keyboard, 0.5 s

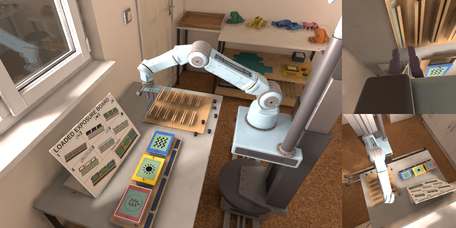R -142 802 1096, 0 100 0, 96 1 -29, 18. Base. Camera 1665, -1 65 76, 100 1 0

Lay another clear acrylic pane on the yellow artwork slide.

> d2 f10 s1
